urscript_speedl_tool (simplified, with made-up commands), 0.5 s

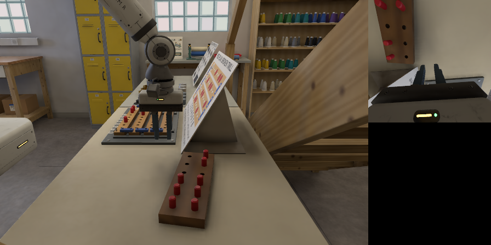R -60 270 631, 0 100 1, -100 0 2, 22. Camera 348, 0 35 94, 100 1 0

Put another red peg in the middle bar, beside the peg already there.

speedl(in_tool([0.215, -0.075, 0.001, 0.00, 0.00, 0.00]), a=5)
rq_move(203)
